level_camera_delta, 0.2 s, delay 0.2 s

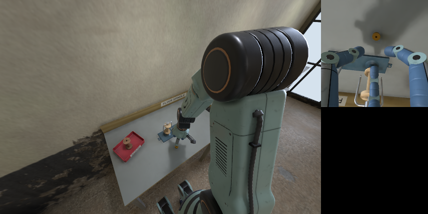R 114 624 366, -2 100 9, -99 -1 -16, 42, tips 0 -29 146, 25 15 146, -25 14 146. Base. Head -32 43. Camera 735, 0 68 73, 100 0 0

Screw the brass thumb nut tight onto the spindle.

R502555498491498498501t500500500i501500500m500500500 E500500
